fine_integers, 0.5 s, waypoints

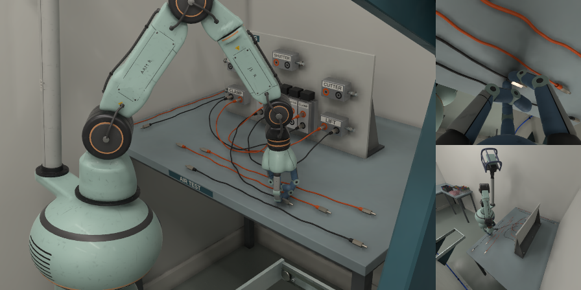R 312 -263 13, 1 -4 -100, 6 -100 4, 17, tips 0 28 103, 10 3 144, -10 3 144. Base. Camera -644 -1115 778, 59 68 -43, 74 -67 -4
31182,-26283,1346,30982,889,67,1675,0,2817,10260,1022,301,14401,-992,282,14392,0,0,0

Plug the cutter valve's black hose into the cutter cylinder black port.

31185,-26295,1376,30980,889,72,169,0,2713,9958,427,391,14154,-390,391,14197,11,0,-1
